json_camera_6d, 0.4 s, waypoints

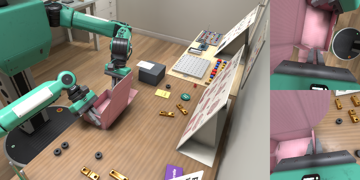R -148 128 784, 57 79 23, -48 55 -69, 8. L -90 1 901, -14 89 43, -89 -30 34, 11. Base. Camera 632, 2 -78 -63
{"right": {"position": [-0.148, 0.128, 0.784], "rotation": [0.670, -0.283, -0.686, -0.475, 0.547, -0.689], "gripper": 0.008}, "left": {"position": [-0.090, 0.001, 0.901], "rotation": [-0.434, 0.340, -0.834, -0.891, -0.301, 0.341], "gripper": 0.011}, "base": [0.000, 0.000, 0.000]}

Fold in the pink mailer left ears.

{"right": {"position": [-0.149, 0.145, 0.799], "rotation": [0.672, -0.282, -0.685, -0.474, 0.547, -0.690], "gripper": 0.008}, "left": {"position": [-0.090, 0.010, 0.907], "rotation": [-0.436, 0.351, -0.828, -0.891, -0.297, 0.344], "gripper": 0.010}, "base": [0.000, 0.000, 0.000]}
